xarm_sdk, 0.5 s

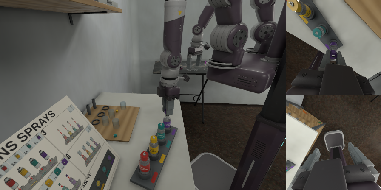R 349 -28 1019, 0 0 -100, 0 -100 0, 94. L 143 423 942, 0 1 -100, 94 -33 0, 24. Base. Camera -230 824 1284, 73 -53 -44, -60 -80 -3
right.set_servo_cartesian([348.8, -28.5, 1019.0, 179.9, 0.1, 0.0])
right.set_gripper_position(850)
left.set_servo_cartesian([143.3, 423.4, 941.6, 180.0, -0.3, 70.8])
left.set_gripper_position(214)
base.move(0.0, 0.0, 0.0)

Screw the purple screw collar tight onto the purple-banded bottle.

right.set_servo_cartesian([348.9, -28.3, 1018.9, 179.9, 0.1, 0.0])
left.set_servo_cartesian([143.0, 422.3, 928.0, 179.9, -0.3, 70.8])
left.set_gripper_position(164)
base.move(0.0, 0.1, 0.0)
